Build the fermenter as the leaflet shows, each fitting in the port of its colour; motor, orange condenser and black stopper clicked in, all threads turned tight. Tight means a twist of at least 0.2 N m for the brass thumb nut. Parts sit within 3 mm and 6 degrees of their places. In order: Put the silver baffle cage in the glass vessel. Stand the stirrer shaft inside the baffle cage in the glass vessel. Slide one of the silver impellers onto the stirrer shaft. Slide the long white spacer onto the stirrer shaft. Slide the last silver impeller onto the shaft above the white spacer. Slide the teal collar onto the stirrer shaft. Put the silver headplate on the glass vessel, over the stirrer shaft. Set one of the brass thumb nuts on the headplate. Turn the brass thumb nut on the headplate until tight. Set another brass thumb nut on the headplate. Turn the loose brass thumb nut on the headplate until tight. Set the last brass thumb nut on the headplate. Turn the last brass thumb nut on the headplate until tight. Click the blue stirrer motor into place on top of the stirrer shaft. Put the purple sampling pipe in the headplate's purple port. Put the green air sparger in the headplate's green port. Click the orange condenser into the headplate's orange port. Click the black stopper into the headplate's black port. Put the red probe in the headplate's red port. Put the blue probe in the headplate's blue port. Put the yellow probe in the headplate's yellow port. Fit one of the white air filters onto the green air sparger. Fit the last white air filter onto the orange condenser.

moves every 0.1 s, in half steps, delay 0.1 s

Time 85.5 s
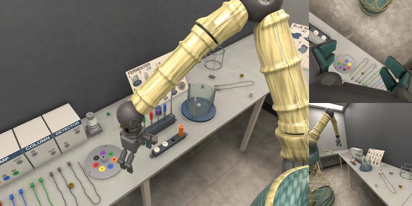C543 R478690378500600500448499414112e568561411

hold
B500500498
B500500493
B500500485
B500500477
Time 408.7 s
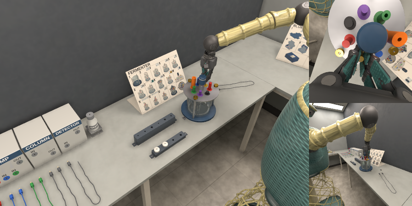C543 R573722542500600500422500562009e687628546

R500528498
R500518498500500500513
R500508498
hold
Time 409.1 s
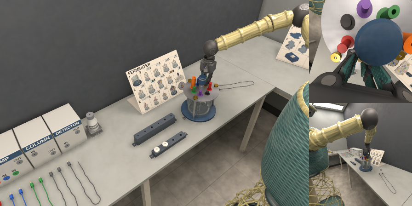C543 R573728542500600500422500562022e686630547

hold
R500500500
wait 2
R500476500e506494499
R500452500e511484495
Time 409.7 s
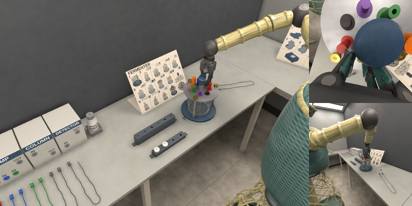C543 R573728542500600500422500562022e685631547

R500434498e515472493
R500424498e512468491
R498420498e510466490
R495422497500500500526e506468489
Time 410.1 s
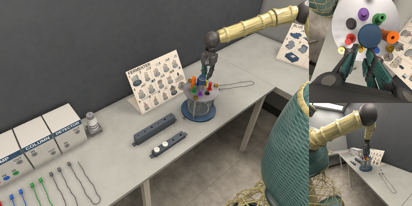C543 R573713542500600500422500562022e688625546

R481432480500490500500e490470490
R466448458500478498500e468476493
R451472443500470498500e452484494
R445494436500466500500e441494494
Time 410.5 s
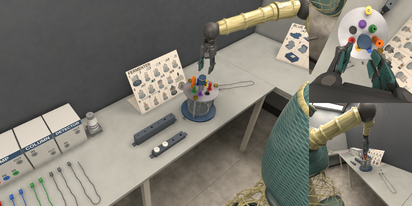C543 R568699536500600500415500553048e686619543

R444506432500464500500e436500496
R444512432500464500500e433502494
R444520432498466500500e431508495
R444526432498466500500e433512494
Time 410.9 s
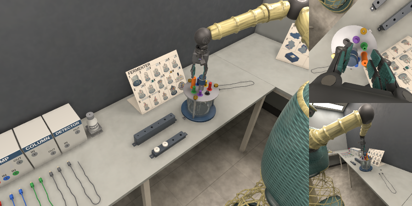C543 R555701522500600500404500528048e672618542

R445532434500464500500e431516493
R447540434500464500500e428522491
R445544434500464502500e428524489
R444546432500464502500e425526486
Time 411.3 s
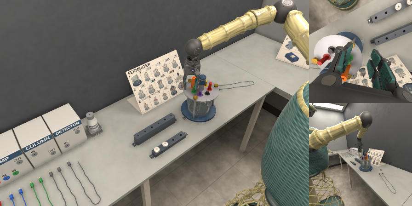C543 R543709507501600500400501501048e656622541

R446548432498466500500e425530484
R447548434498466500500e424530480
R445548434500464502500e425532477
R446548432500464502500e425536475
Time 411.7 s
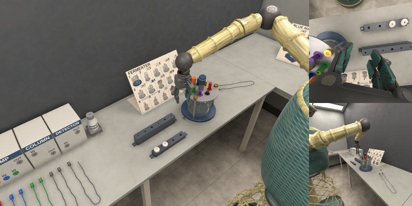C543 R530719493501600500403501474048e638628537

R445546434500464502500e427538473
R445548434500466500500e428536469
R445548434498466500500e427538465
R446546432498464502500e430534462
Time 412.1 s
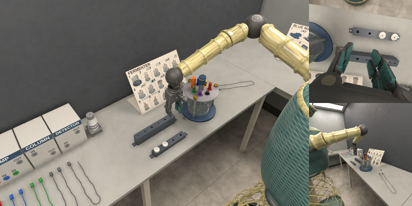C543 R518730478501600500414501449048e621636531

R446546432500464502500e432538460
R447548434500464502500e431542456
R445548434500464502500e434540453
R447546434500466502500e436544451
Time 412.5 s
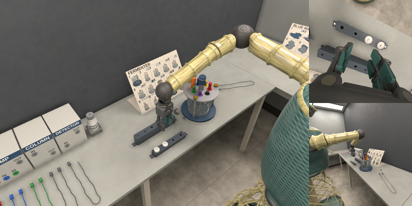C543 R505741464500600500431500427048e605645522

R449544437500468500500
R455540444500470500500
R464530457500476502500e461528461
R475520471500484502500e476526477
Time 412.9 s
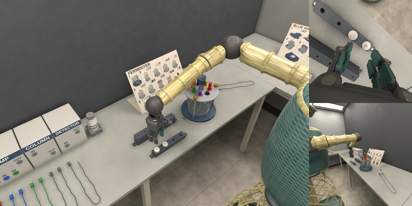C543 R494750451501600500451501413048e591653511

R489510486498492502500e490512490
Re500500500
hold
hold
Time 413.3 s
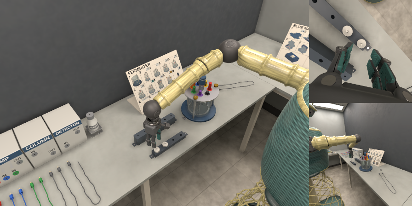C543 R492752448500600500456500410048e588656507

R500508500500494500500
R500516498500486500500
R500522498500476500500
R500528498500472500500e494522499
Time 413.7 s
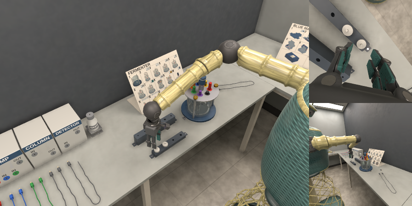C543 R492755448500600500462500407048e588657507

R500540498500474500500
R498548498500480500500
R498550498500490500500
R502548498e496534499
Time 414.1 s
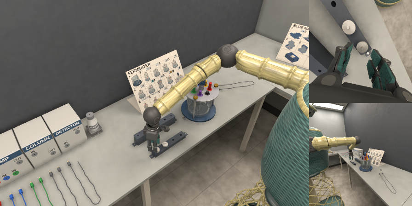C543 R491764448500600500479500402048e587662506

R502528500
hold
hold
R500500498500500500460
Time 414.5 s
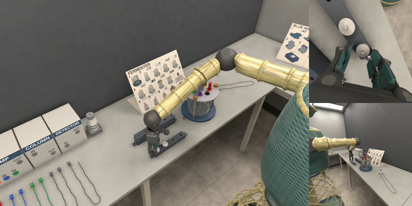C543 R491769448500600500479500402048e586667505

R500500500500500500460
R500500500500500500460
R500500500500500500490
R500500500500500500490
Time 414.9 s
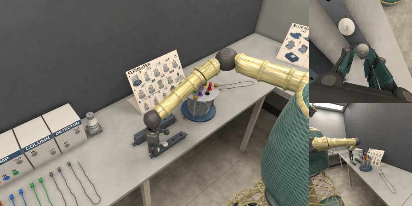C543 R491769448500600500479500402030e586667505

R502500500500500500490
hold
R500500500
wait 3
R500484500
R502466502500498500500
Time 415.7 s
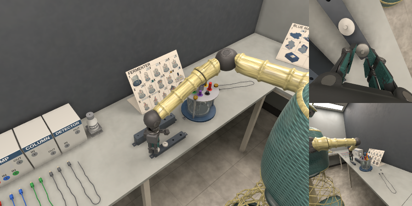C543 R491769448500600500479500402030e586667505

R512444516500494500500e519468522
R524432536502488500500e532458536
R539434557500480500500e550456552
R552442568500476500500e562458560
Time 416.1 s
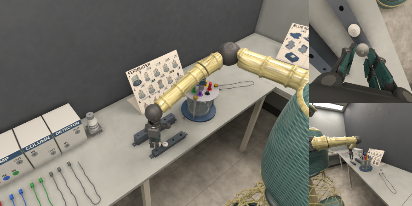C543 R494758452500600500484500401030e590659510

R556446576500474498500e569460561
R558450577500472498500e573468560
R558452577500472498500e576470557
R558452579500472498500e577470553
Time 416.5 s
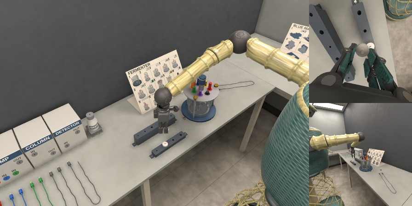C543 R506746467499600500504500400030e605651523

R558452579500472498500e578470548
R556452580500472498500e579470544
R556454580500472498500e578476540
R558454577500472500500e582474537
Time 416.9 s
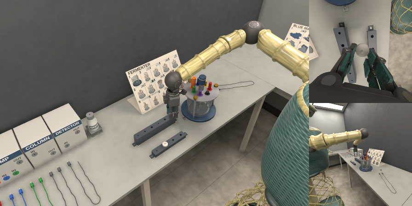C543 R519735484500600500525500403030e623644534

R556452580500472500500e581476533
R558452577500472498500e580480530
R556452578500472498500e582482527
R556452576502472500500e581484523
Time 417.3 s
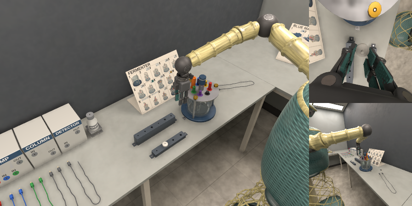C543 R533725502500600500546500411030e642639541

R553456574502474500500e578486520
R549460567500476498500e567488514
R538468551500482498500e551490509
R526478535502488498500e532494505
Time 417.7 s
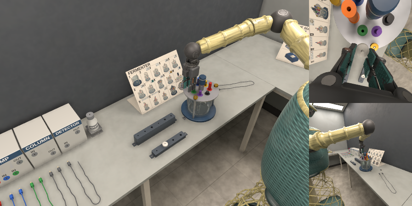C543 R545715518499600500563500422030e659636546

R512488516502494500500e515498503
R501496504500498500500e504498501
hold
hold
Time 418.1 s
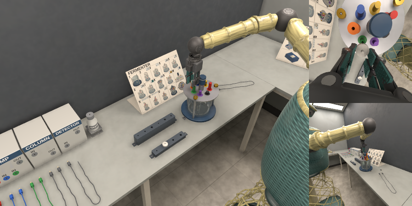C543 R549712523500600500567500426030e664635546

hold
hold
R505514505
R510528510
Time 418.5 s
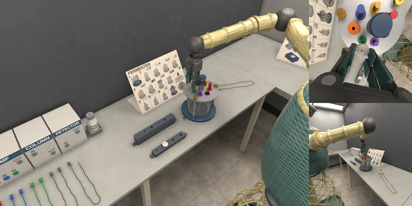C543 R549712523500600500567500426030e664635546

R508528508
R505522503
R502518498
R500516498e496512501
